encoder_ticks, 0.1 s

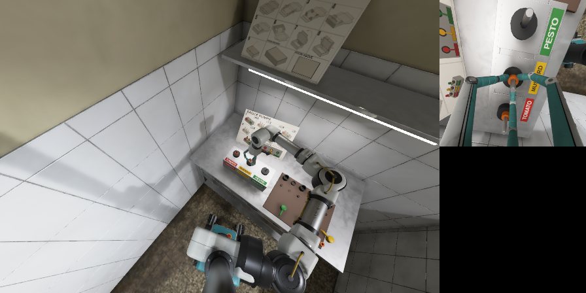R joints 95 27 -100 82 -85 82 92, 562 -44 159, 0 0 -100, -79 61 0, 19, tips 0 -16 199, 14 9 199, -14 8 199. Torso joints 433. Base. Camera 49 15 1094, 51 17 -85, 31 -95 0
3130,2354,907,2981,1080,2985,3093,19,0,-16,199,14,9,199,-14,8,199,433,0,0,2048

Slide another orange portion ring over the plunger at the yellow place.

3131,2355,907,2982,1080,2986,3093,5,0,-15,199,13,9,199,-14,7,199,433,0,0,2048
